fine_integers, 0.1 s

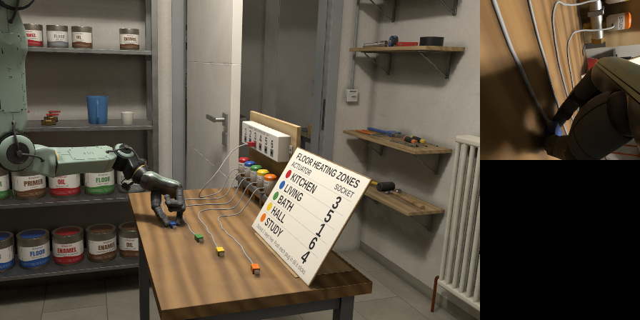R 450 -189 18, -27 -61 -74, 89 -46 5, 5, tips 19 38 148, 21 70 150, 8 53 84, -13 48 75. Base. Camera -440 -1237 504, 74 64 -21, 66 -75 3
45021,-18850,1804,22329,13303,-8196,472,1908,3764,14831,2139,7022,15005,839,5270,8446,-1344,4820,7451,0,0,0

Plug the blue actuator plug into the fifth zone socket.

45200,-18803,3155,22292,13347,-8180,0,2007,4488,14670,2234,6354,14819,839,5269,8040,-1344,4869,7153,-6,0,0
